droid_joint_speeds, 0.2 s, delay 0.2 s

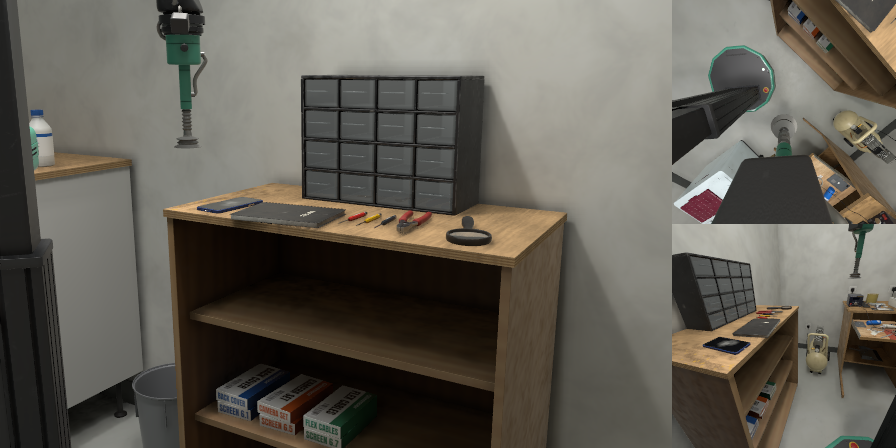R joints 109 6 11 108 0 55 -109, -66 -356 1051, 0 0 -100, 0 -100 0, 40. Torso joints 738. Camera -1163 -308 1170, 94 -25 -22, -26 -97 0

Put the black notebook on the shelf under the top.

[-0.22, -0.19, 0.06, 0.20, -0.11, -0.29, 0.72, 0.00, 0.000]
